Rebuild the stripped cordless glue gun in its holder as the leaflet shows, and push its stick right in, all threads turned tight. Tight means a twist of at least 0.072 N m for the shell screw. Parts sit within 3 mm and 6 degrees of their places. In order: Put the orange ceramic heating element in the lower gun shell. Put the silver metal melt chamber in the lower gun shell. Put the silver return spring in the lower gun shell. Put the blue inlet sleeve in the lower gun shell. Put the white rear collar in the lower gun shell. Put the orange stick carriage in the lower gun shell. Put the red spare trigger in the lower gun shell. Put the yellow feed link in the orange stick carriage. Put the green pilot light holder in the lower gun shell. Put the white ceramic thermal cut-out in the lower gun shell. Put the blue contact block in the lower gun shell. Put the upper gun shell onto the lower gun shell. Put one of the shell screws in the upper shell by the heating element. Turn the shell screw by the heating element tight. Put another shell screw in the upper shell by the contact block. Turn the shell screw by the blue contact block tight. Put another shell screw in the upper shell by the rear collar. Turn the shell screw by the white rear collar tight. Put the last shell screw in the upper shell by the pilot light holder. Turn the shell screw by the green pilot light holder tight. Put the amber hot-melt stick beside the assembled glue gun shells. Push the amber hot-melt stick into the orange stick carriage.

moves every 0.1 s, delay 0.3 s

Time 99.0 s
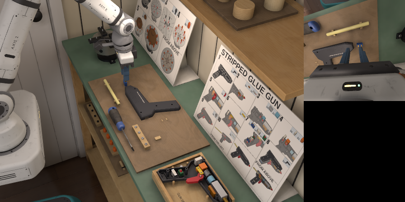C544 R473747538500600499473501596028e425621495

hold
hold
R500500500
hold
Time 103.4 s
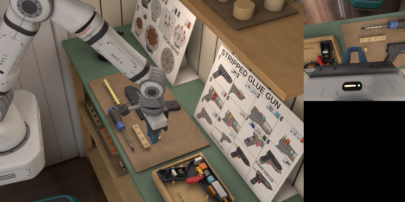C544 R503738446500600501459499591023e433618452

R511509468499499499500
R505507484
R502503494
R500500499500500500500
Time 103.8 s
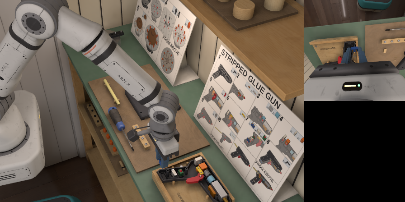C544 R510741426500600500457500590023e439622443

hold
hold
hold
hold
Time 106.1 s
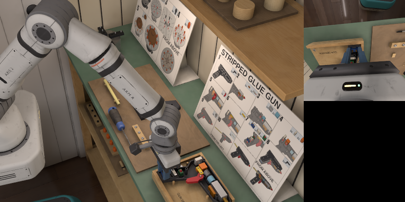C544 R510749426500600500457500590026e443626442

hold
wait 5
R499486503500498500500
R497473509500495500540
R493474528500485500540
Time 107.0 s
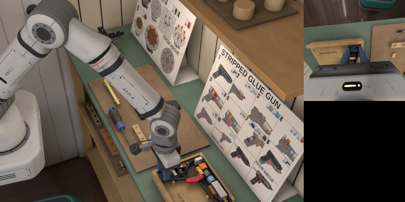C544 R510749426500600500457500590028e443626442

R488486547500475501540
R486496561500467501536
R484499566500464500500
R483500568500463500500
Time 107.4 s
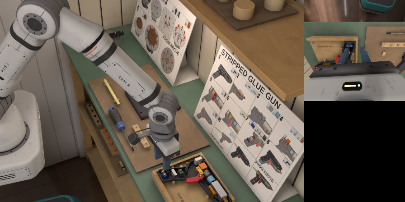C544 R507740439500600500436500577049e437621447

R484500568500462500500
R484500568501462500500
R484500568501463500500
R484500568501463501500
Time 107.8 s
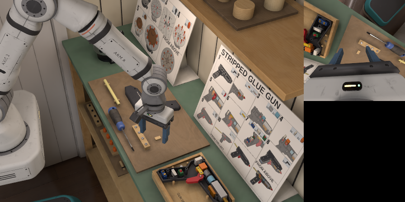C544 R501740463500600499409500541072e433617460

R484502568500463501500
R485512563500465500500
R487521557501469500500
R490525543501476500500
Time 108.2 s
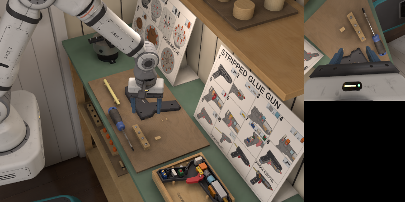C544 R494740490500600499401499490072e430617472

R494521530501484500500
R496512515501492500500
R499505506501497500500
hold
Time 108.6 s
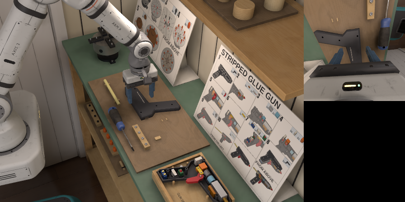C544 R489749509500600499410500456072e433621482

hold
hold
hold
hold
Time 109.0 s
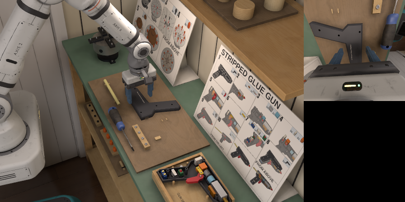C544 R489750510500600500411500454072e434622483

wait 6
R500507500
R501514500
R501517500
R500513500
R499507499
hold
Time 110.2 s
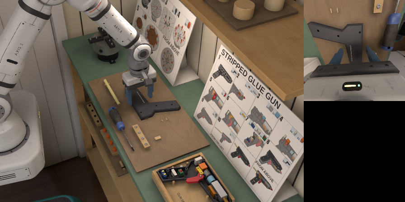C544 R489754510500600500411500454072e436624484

R500500500
hold
hold
hold
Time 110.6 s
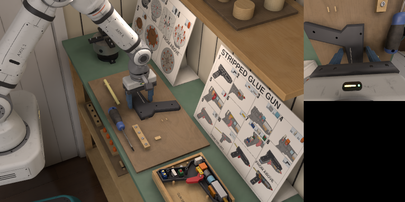C544 R489756510500600500411500454072e437625484

R500500500500500500460
R500500500500500500460
R500500500500500500460
R500500500500500500460
R500500500500500500460
R500500500500500500490
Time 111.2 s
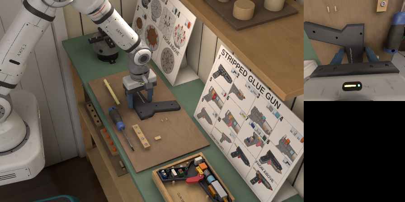C544 R489756510500600500411500454058e437625485

R500500500500500500490
R500500500500500500490
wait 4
R501486498500502500500
R503471494500506500500
R510459483500517500500
R517459471500530500500
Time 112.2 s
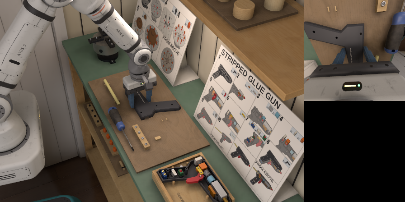C544 R489756510500600500411500454057e437624484

R525471459500543500500
R530484451499551500500
R532495446499555500500
R533498445499557500500
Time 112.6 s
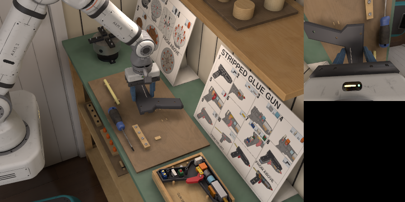C544 R496740500500600500400500491057e431618476

R532500445500557500500
R533500445500557500500
R533501445499557500500
R533500445499557499500
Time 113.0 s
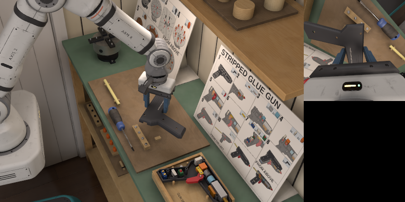C544 R507739480499600500417499556057e438621466

R532500446499557499500
R532499446499557500500
R533500445499557500500
R533500446499556500500
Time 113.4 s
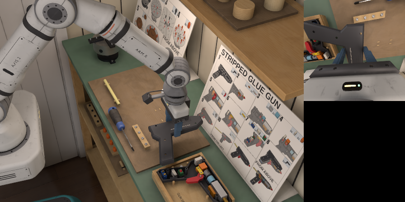C544 R521739458500600500483500599057e446627456

R530500449500553499500
R527500455500547499500
R520505466499536499500
R514508477499524500500
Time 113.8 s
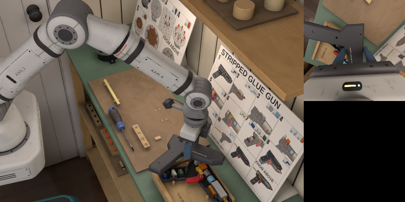C544 R534739436499600500558501581057e454636446

R507507489499512500500
hold
hold
R499499501500500500500
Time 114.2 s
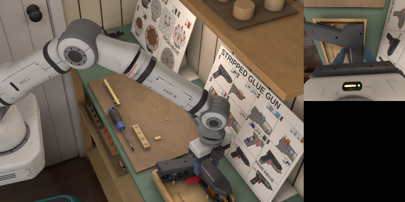C544 R542741424500600500588500547057e459643440

hold
hold
hold
hold
hold
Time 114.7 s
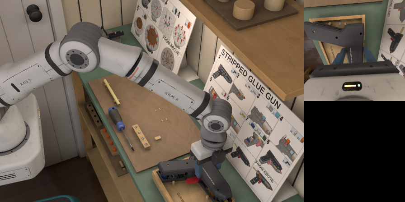C544 R542741423500600500589501546057e459643440

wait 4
R500507499
R500514499501499500500
R500517500
R500512500
R500506500
R500503500
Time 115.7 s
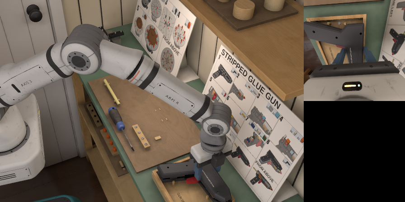C544 R542746423500600500588500547057e461645440

hold
R500501500499500500500
hold
hold
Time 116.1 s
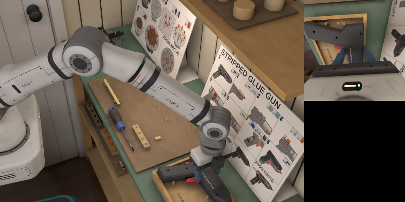C544 R542747423500600501589500546057e461645440

R500502500500500500510
R500502500500500500505
hold
hold
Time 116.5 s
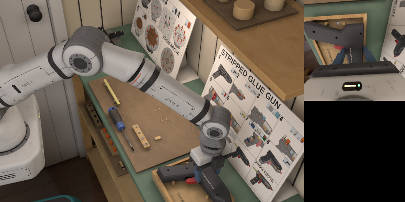C544 R542747423500600500589500546058e461645440

hold
hold
hold
hold
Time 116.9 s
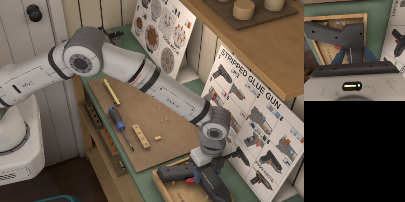C544 R542748423500600500589500546062e461645440

R499497500500499500500
R496487503500496500500
R490477507500490500460
R479476516500476500460
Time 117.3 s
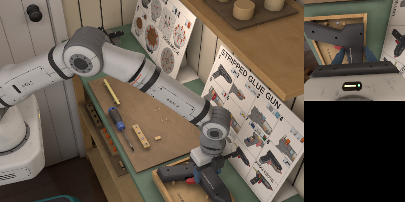C544 R542747423500600500588500547062e461645440

R468484525500462500460
R460493532500452500461
R456497535500448500500
R454499535500446500500
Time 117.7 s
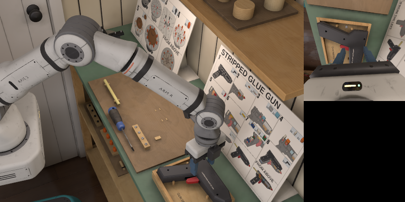C544 R534740429500600500570500571048e454636443

R454500536500446500500
R454502536500446501500
R455505535500447501500
R459514531500451501500
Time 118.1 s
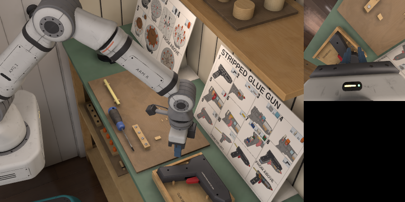C544 R516739443501600500503500600018e442624451

R465522527500458500500
R474523520500469500500
R483517514501479501500
R491508507501489501500
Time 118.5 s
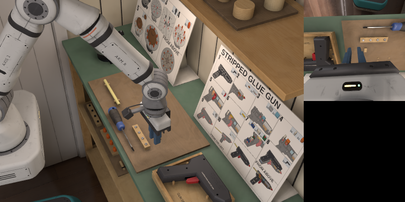C544 R500744456501600500440501580018e435618457

R497503502
R499500500
R499500500500500500500
hold
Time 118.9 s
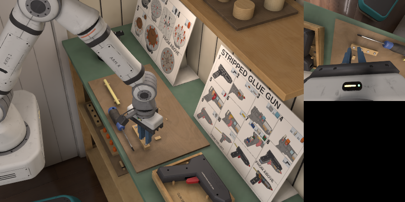C544 R495749460500600500425500566018e435619458

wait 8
R501505500
R502510500
R503514500
R503512500
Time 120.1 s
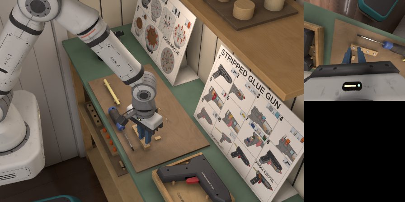C544 R495750460500600500425500566018e436619458

R501507500
hold
R500500500
hold
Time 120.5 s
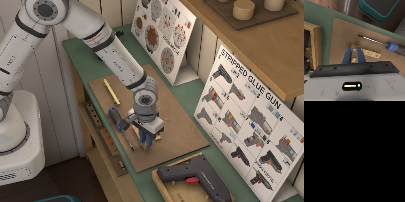C544 R496754460500600500425500566018e439621458

hold
hold
R500500500499500500482
hold
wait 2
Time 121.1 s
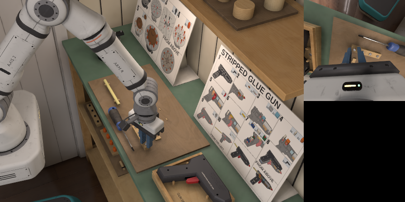C544 R496754460500600500425500566018e439621458

hold
hold
hold
hold
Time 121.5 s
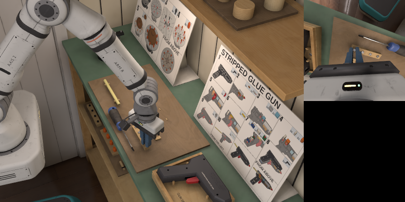C544 R496754460500600499425500566007e439622458

R501487499
R503473497
R511462488
R521461478
R531469467
R537479461
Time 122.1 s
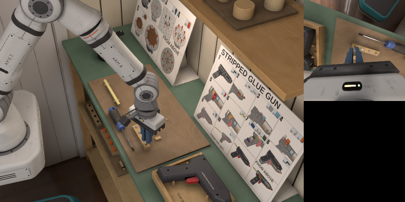C544 R498745458500600499425501566007e434618458

R540490456
R542497455
R543500455
R543501455
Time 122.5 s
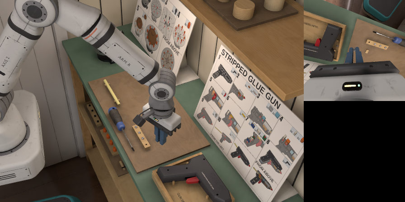C544 R512736443500600500425500566007e438621451

R543500454
R542500454
R542500455
R539501458
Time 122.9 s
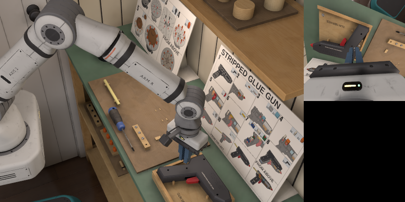C544 R529736425499600500425500566007e450632442

R531506467
R522510477
R511508489
hold
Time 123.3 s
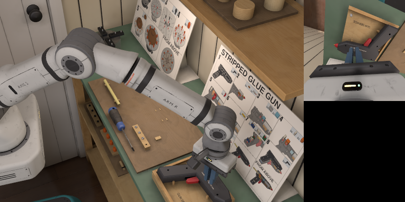C544 R544736408499600500425500566007e460647433

hold
hold
hold
R500500500
